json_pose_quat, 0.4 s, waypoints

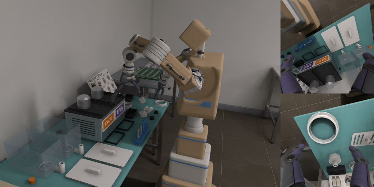R 388 -505 78, 25 -6 -97, 23 97 0, 124, tips 0 -71 146, 0 70 147. L 349 329 395, 7 -4 -100, 42 91 0, 126, tips 0 97 130, 0 -94 133. Base. Camera -95 1369 868, 31 -88 -37, -94 -34 3
{"right": {"position": [0.388, -0.505, 0.078], "rotation": [0.129, 0.113, 0.985, -0.017], "gripper": 0.124, "thumb": [0.000, -0.071, 0.146], "index": [0.000, 0.070, 0.147]}, "left": {"position": [0.349, 0.329, 0.395], "rotation": [0.040, 0.215, 0.976, -0.010], "gripper": 0.126, "thumb": [0.000, 0.097, 0.130], "index": [0.000, -0.094, 0.133]}, "base": [0.000, 0.000, 0.000]}

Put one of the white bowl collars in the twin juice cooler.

{"right": {"position": [0.363, -0.516, 0.076], "rotation": [0.126, 0.252, 0.959, -0.031], "thumb": [0.000, -0.071, 0.147]}, "left": {"rotation": [0.039, 0.217, 0.975, -0.010], "thumb": [0.000, 0.093, 0.133], "index": [0.000, -0.087, 0.138]}}
